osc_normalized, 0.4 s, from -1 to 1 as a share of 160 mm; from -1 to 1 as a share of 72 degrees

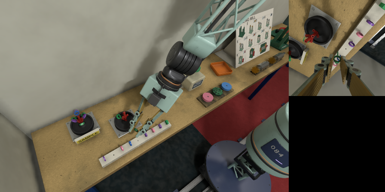R 691 -409 106, 50 2 -87, -36 91 -19, 22. Camera 865 -146 718, -38 -50 -78, -84 54 5

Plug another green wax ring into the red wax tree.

[0.006, -0.060, 0.027, -0.078, 0.082, 0.164, 0.76]
